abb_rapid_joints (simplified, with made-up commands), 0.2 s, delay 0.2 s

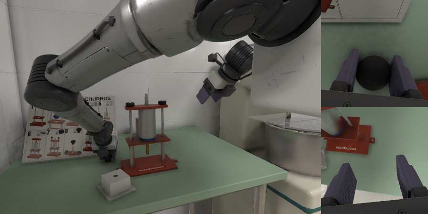R joints 94 15 -104 134 -140 91 109, 399 24 1106, 69 18 -70, 26 -97 0, 60. L joints 67 45 -102 66 72 -26 -160, 655 366 841, 53 -14 -84, -25 -97 0, 45. Torso joints 424. Base. Camera -161 387 1174, 94 -31 -15, -32 -95 -1
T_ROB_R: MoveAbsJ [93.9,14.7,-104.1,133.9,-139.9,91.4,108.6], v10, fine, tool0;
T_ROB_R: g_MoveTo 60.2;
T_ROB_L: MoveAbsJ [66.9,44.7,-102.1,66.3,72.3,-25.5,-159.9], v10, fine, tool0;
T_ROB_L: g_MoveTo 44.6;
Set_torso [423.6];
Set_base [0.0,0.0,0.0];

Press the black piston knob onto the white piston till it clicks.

T_ROB_L: MoveAbsJ [71.0,48.4,-101.2,73.0,70.9,-30.4,-157.7], v200, fine, tool0;
T_ROB_L: g_MoveTo 31.8;
